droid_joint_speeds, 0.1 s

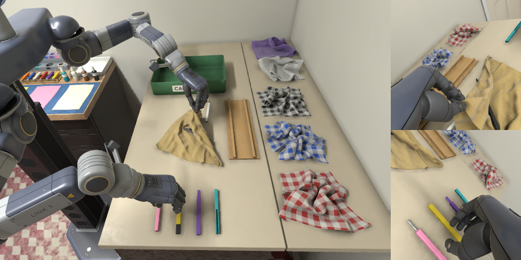R joints 81 81 -81 107 79 -64 7, 470 -309 55, 0 0 -100, 94 33 0, 22, tips 15 28 124, 21 65 126, 4 66 125, -13 66 122, -28 68 109. L joints 40 91 -86 98 74 -49 38, 543 40 96, 5 -23 -97, -87 48 -16, 0, tips 17 -40 125, 23 -53 127, 8 -50 126, -12 -47 122, -27 -49 109. Torso joints 560. Base. Camera 602 -637 641, -7 71 -70, 100 4 -7

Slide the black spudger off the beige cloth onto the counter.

[-0.65, 0.16, 0.00, -0.38, 0.19, 0.09, -0.16, 0.77, 0.000, 0.000, 0.000, 0.000, 0.000, 0.000, 0.000, 0.000, 0.000, 0.000, 0.000, 0.000, 0.000, 0.000, 0.000, 0.14, 0.14, -0.07, 0.24, 0.04, 0.01, 0.21, 1.00, 0.000, 0.000, 0.000, 0.000, 0.000, 0.000, 0.000, 0.000, 0.000, 0.000, 0.000, 0.000, 0.000, 0.000, 0.000, 0.003, 0.000, 0.000, 0.00]
